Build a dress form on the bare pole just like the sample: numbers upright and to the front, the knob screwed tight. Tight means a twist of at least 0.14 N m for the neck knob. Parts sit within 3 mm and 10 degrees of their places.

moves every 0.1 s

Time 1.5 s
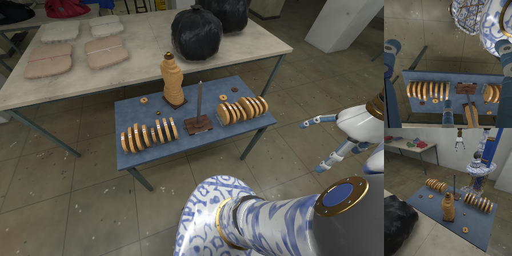C554 R594594303500600500401500514142t500418647i571541647m429541647e532530250 E508555

hold
B500498504
B501494514
B502489528
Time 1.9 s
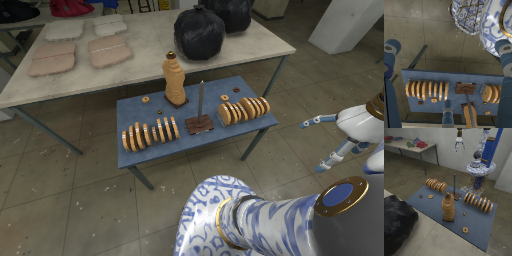C554 R594594303500600500401500514142t500418647i571541647m429541647e532530250 E508555

B503484542
B505480553
B506476562
B506474569
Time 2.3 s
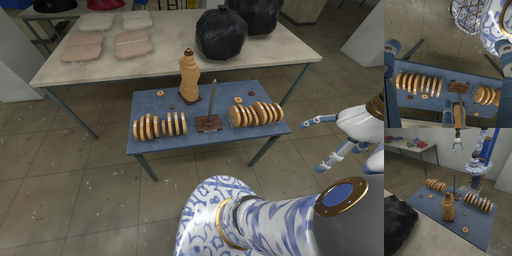C554 R594594303500600500401500514142t500418647i571541647m429541647e531530250 E508555

B506472573
B506472573
B506473570
B506475564
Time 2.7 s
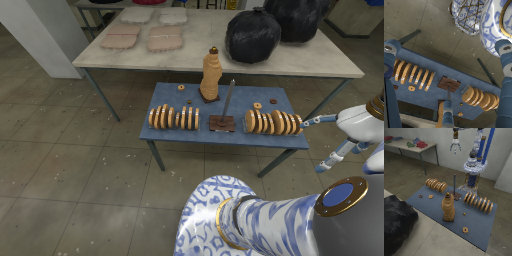C554 R594594303500600500401500514142t500418647i571541647m429541647e531530250 E508555

B505478556
B504483546
B503488533
B501493518
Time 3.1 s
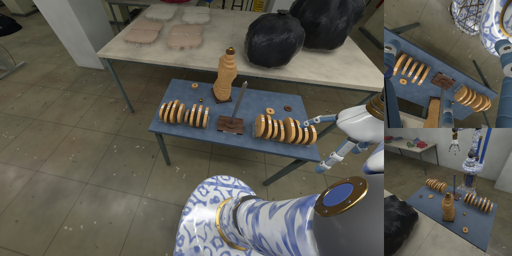C554 R594594303500600500401500514142t500418647i571541647m429541647e532530250 E508555

hold
hold
hold
hold
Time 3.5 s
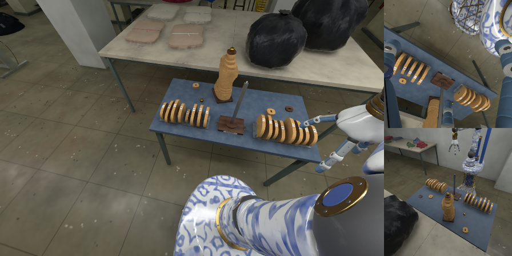C554 R594594303500600500401500514142t500418647i571541647m429541647e532530250 E508555

hold
hold
E499499
E485494
E462484
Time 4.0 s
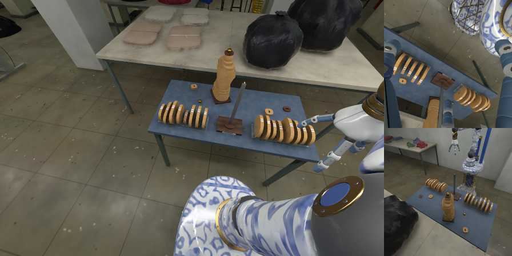C554 R592595306500600500401500511142t500418647i571541647m429541647e531530251 E506554

E444476
E444476
E462484
hold
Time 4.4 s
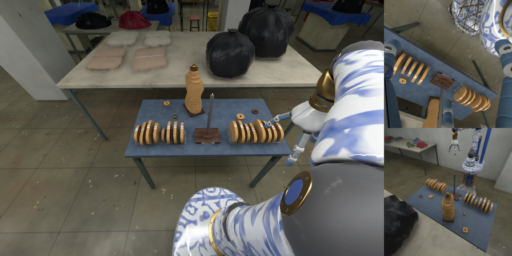C549 R575596323500600500401500490142t500418647i571541647m429541647e527532256 E494549

hold
hold
hold
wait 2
R500503511501504501500
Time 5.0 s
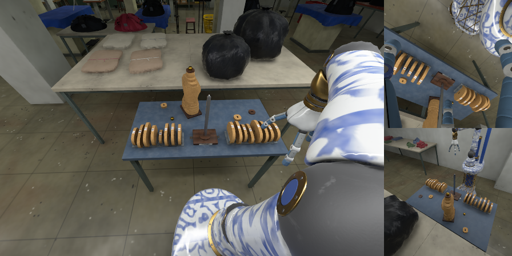C548 R574596324500600500401500488142t500418647i571541647m429541647e527532257 E493549

R499507524501508503500
R498512541502514505500
R496516555504519506500
R494518564505523507500
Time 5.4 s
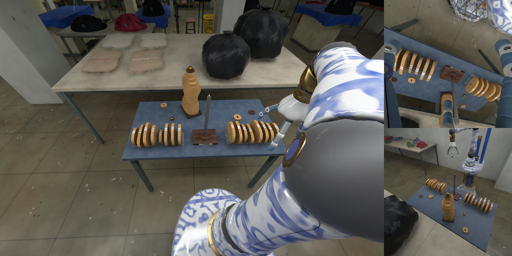C548 R572601340494600503401493508142t500418647i571541647m429541647e533531269 E493549

R492518568506525507500
R489518570507527505500
R486517570508528504500
R482513567509529503500
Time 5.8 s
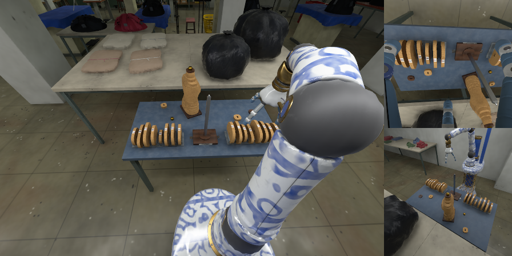C548 R567609371489598515412483545142t500418647i571541647m429541647e540534288 E493549

R479509563510530502500
R476504554512531501500
R473498544514531501500
R471489532516530502500
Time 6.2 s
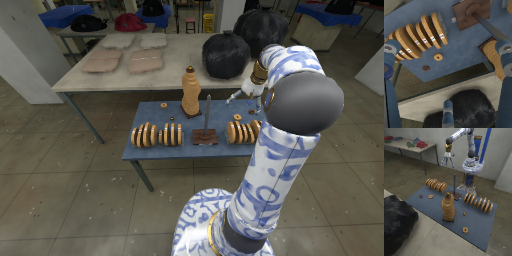C548 R557611395498595532442472577142t500418647i571541647m429541647e538536297 E493549

R470482519517528504500
R471474506518526508500
R472468495519525511500
R474465486519522514500
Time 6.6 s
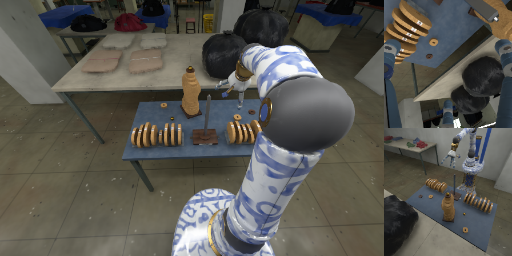C548 R545601400506584555480447583142t500418647i571541647m429541647e533533285 E493549

R476464481519519517500
R480467480520516520500
R482471480520513521500
R485475484520511521500
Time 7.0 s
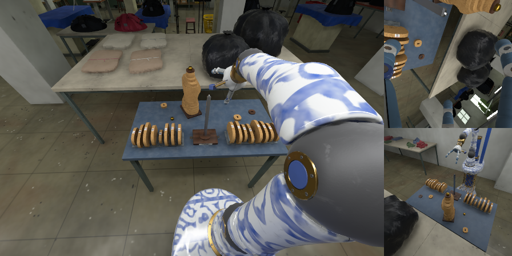C548 R536586392501565576518425564142t500418647i571541647m429541647e532531264 E493549

R487480490521510522500
R489485497521509523500
R491489502521509523500
R493491504520509523500
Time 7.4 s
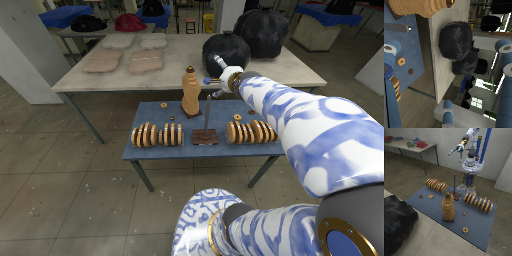C548 R531578390497537593553422533142t500418647i571541647m429541647e535532253 E493549

R494491503519509524500
R495492504518510525500e509499509
R496493506517510526500
R496493509515509527500
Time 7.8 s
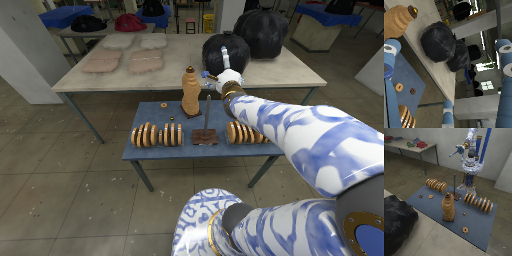C548 R529573392503511599582443504142t500418647i571541647m429541647e540532257 E493549

R498494510513508528500
R499496511512508529500
R500498511511508529500
R500500510510508530500
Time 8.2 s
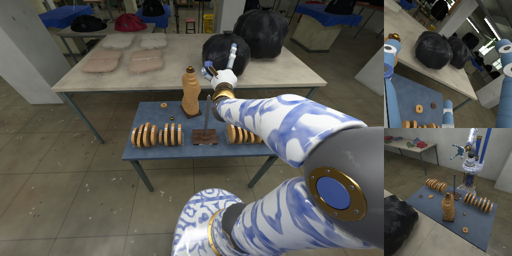C548 R529571396514497599598485485142t500418647i571541647m429541647e536531266 E493549

R499500508510507530500
R498501507511507529500
R497503505511507529500
R496503503510506530500
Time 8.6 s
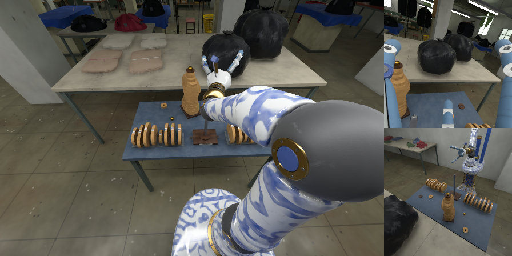C548 R529571399528491596592532476142t500418647i571541647m429541647e531531274 E493549

R496503500510506530500
R495503498511506530500
R494503497511506530500
R494503495511506530500
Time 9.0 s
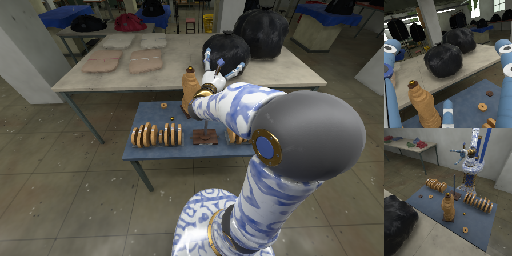C548 R527573398540491591565573478142t500418647i571541647m429541647e527532279 E493549

R494503494511506529500
R493504494512506529500
R492504495512506529500
R492505500511505526500
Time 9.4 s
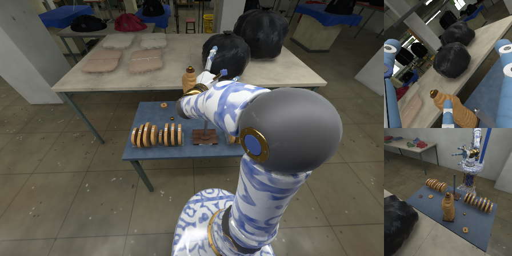C548 R525575395551496586525596490142t500418647i571541647m429541647e524532281 E493549

R494505505510504523500
R496503510506503515500
R498501511503501507500
R499500507
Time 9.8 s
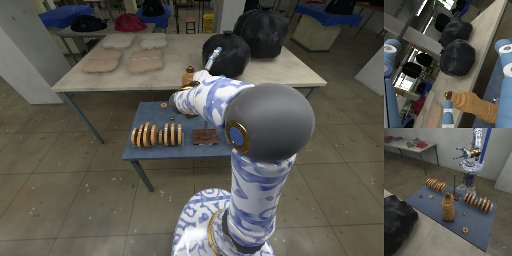C548 R523576399556500583501600500142t500418647i571541647m429541647e520533285 E493549

hold
R500500500
R500500500500500500500
R500501500
R500503500e499503500
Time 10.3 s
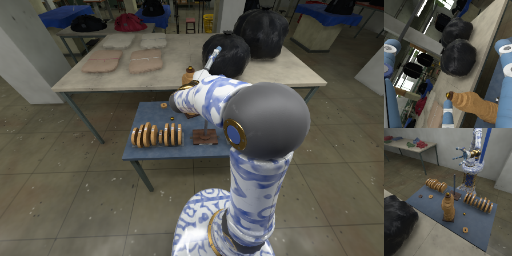C548 R523576399556500583500600500142t500418647i571541647m429541647e520534285 E493549

R500508500e500508499
R500513500e500514499
R501518500e500519500
R500523500e500521501
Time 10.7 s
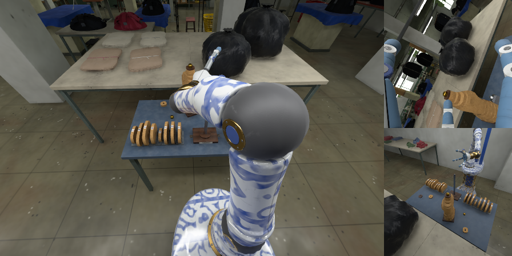C548 R523577399555500583500600500142t500418647i571541647m429541647e520534285 E493549

R500526500e499522502
R500524500e499521501
R500521500e500521500
R500520500e500521500
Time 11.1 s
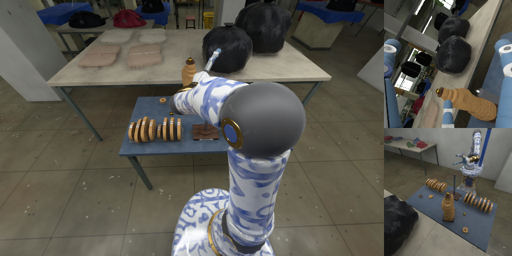C548 R523578399555500583500600500142t500418647i571541647m429541647e519534286 E493549

R500520500e500520500
R500519500e500520499
R501519500e500520499
R501520500e500520500
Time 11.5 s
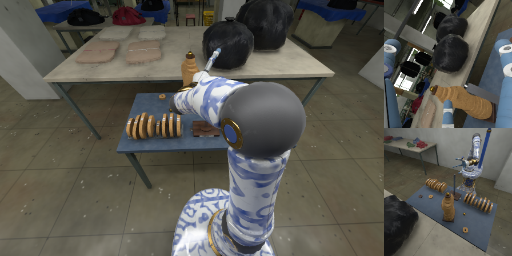C548 R523578400555500583500600500142t500418647i571541647m429541647e519534286 E493549

R500521500e500520501
R500519500e501520500
R500519500e500520500
R500519500e500520499
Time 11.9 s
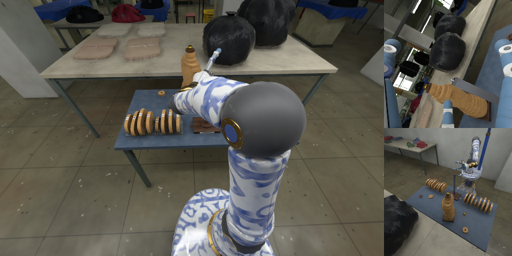C548 R523578400555500583500600500142t500418647i571541647m429541647e519534286 E493549

R500520500e500521500
R500520500e500521500
R500520500e500521500
R500518500e501520499
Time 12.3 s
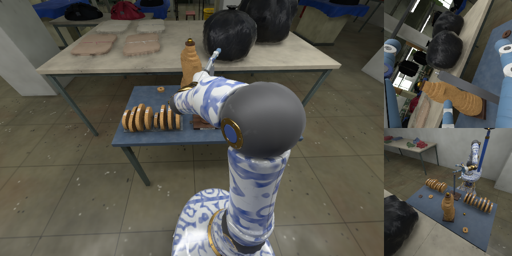C548 R523578400555500583500600500142t500418647i571541647m429541647e519534286 E493549

R500513500e502518497
R500507500e502511498
hold
hold
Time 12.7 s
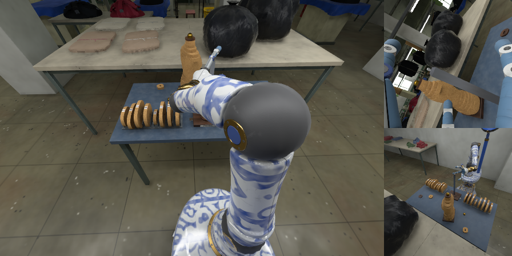C548 R523576400556500583500600500142t500418647i571541647m429541647e520534285 E493549

hold
hold
R501495497498497496500t500502500i498499500m502499500
R502489494497494492500t500508500i493496500m507496500
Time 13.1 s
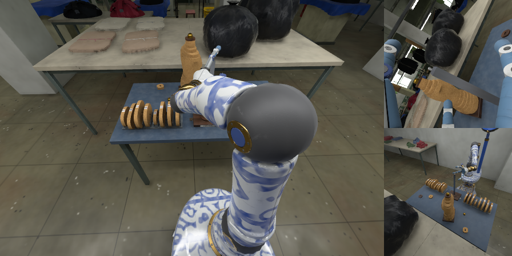C548 R523575399553499585504600498142t500420647i569540647m431540647e521533284 E493549

R503481489496489487500t500512500i490494500m510494500
R502476486494484483500t500511500i490495500m510495500
R502474483493481481500t500508500i491495500m509495500
R500476484494480481500t500506500i491495500m509495500
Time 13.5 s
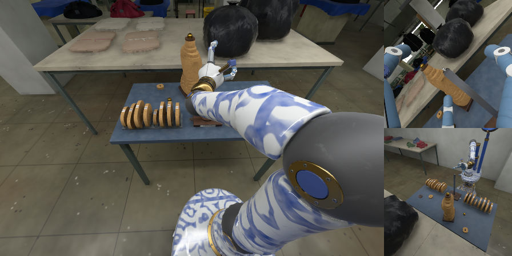C548 R523565393530497595530595494117t500433647i557533647m443533647e533531269 E493549

R498480488496480482500t500505500i491494500m509494500
R496484492496479483500t500505500i491494500m509494500
R497490497496477484500t500507500i491494500m509494500
R500496499494477484500t500508500i490495500m510495500
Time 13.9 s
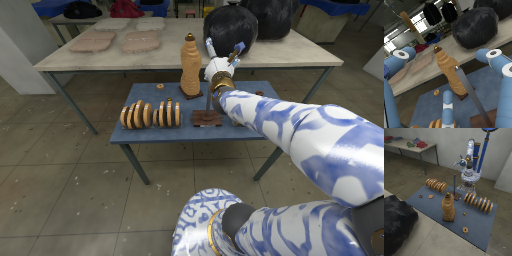C548 R520559391497499600554584502094t500441647i546526647m454526647e544533255 E493549

R505503498490479485500t500508500i490495500m510495500
R510507496487482485500t500508500i490494500m510494500
R514512497484487483500t500508500i490494500m510494500
R514515499482491481500t500508500i489494500m511494500
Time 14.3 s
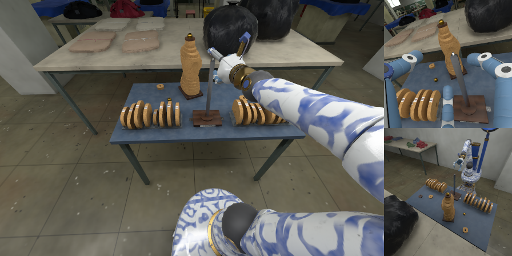C548 R523563390477523594573568502069t500451647i534519647m466520647e556536252 E493549

R512516499482496481500t500510500i489494500m511494500
R512517501481500480500t500512500i495497500m505497500
R512520504481503479500t500512500i495497500m505497500
R514524507482504479500t500513500
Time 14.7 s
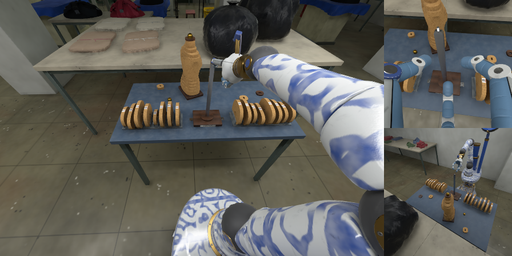C548 R529572390488553584590541486047t500465647i526515647m474515647e546533255 E493549

R517528514482504480500t500504499i492495498m508495498
R520532522483504480500t500513495i481489491m519489491
R524537528485502482500t500503499i498499499m502499499
R529541531488500485500t500501501i506504502m494504502
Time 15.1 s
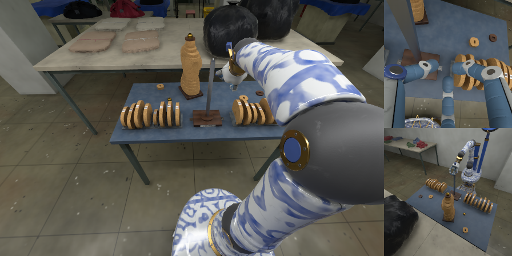C548 R539588400509572568597510477025t500475645i516509644m484509644e534531273 E493549

R532543530491498488500
R535544527494496490500
R540543519496494493500
R544541511497492496500i501500500m499500500
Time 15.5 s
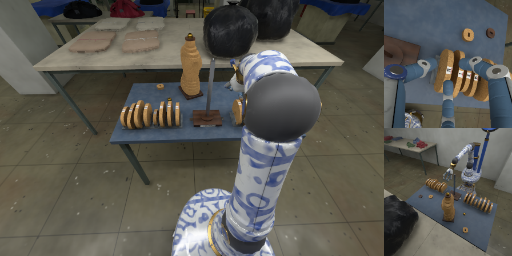C548 R556608409514578561599495484039t500472647i523514646m476514646e528535293 E493549

R547535496497489500500
R548529483497487504500
R542522476498487506500
R532517476499488507500
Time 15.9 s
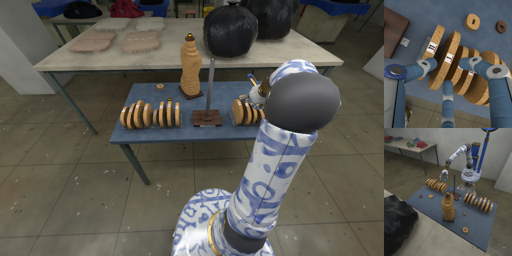C548 R574620402499581559600500502039t500472647i524514646m476514646e539537298 E493549

R518513484500492505500
R507510493
R501506499500499501500
hold
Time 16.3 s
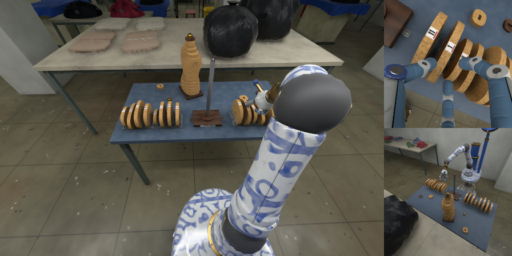C548 R577624399493581559600504507039t500472647i524514646m476514646e544538299 E493549

hold
hold
R501505499
R501511499
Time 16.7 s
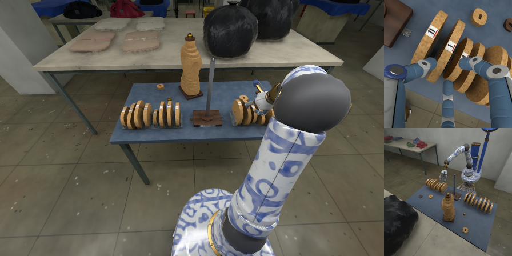C548 R578625399493581558600504507039t500472647i524514646m476514646e544538299 E493549

R500515500
R500516502
R500516504
R500516505
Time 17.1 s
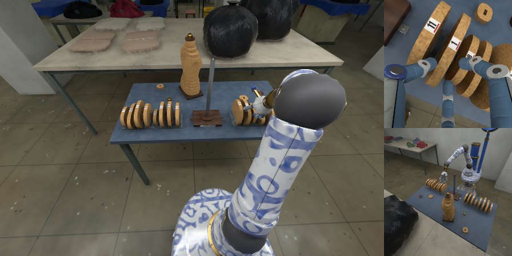C548 R578632400493581558600504507039t500472647i524514646m476514646e546540302 E493549

R500514504
R500511502
R500506501
hold
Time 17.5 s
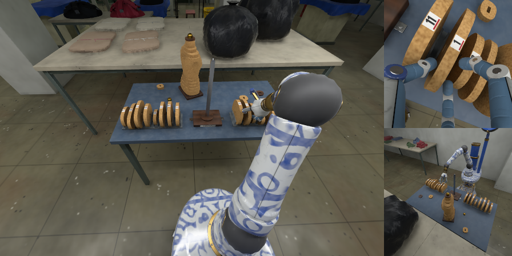C548 R578636401493581558600504507039t500472647i524514646m476514646e547541305 E493549

hold
Rt500503500i498499500m502499500
Rt500505500i496498500m504498500
Rt500505500
Rt500505500i496498500m504498500
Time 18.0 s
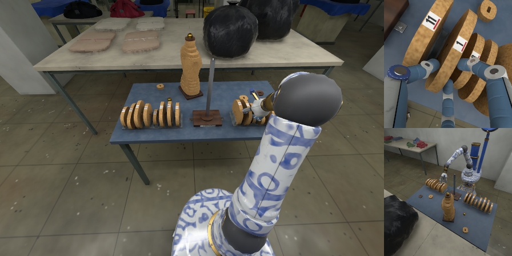C548 R578636401493581558600504507031t500477647i521512646m479512646e547541305 E493549

Rt500505500i496498500m504498500
Rt500503500i496498500m504498500
Rt500499500i496497500m504498500
Ri496497500m504497500
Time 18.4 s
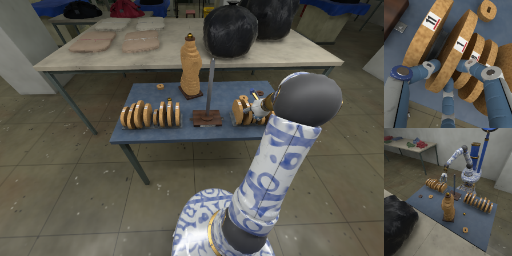C548 R578636401493581558600504507025t500478647i517511647m484510647e547541305 E493549

Ri495496500m504497500
Ri495496500m504497500
Ri495496500m501500500
Ri494496499
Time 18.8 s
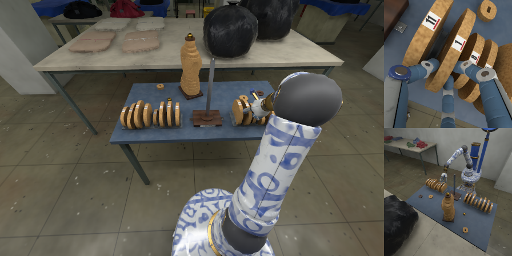C548 R578636401493581558600504507020t500476647i512508648m486508647e547541305 E493549

Ri494496499
Ri494496499m499500500
Ri494495499
Rt500503499i497497498m502499499
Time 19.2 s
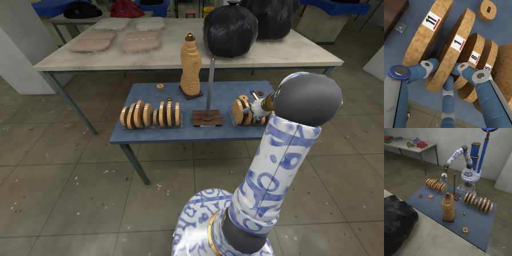C548 R578636401493581558600504507018t500475648i508506648m486508647e547541305 E493549

Rt500511496i490492493m511494495
Rt500518492i482487485m519489488
Rt500522489i478484481m521487485
Ri480484483m516488488
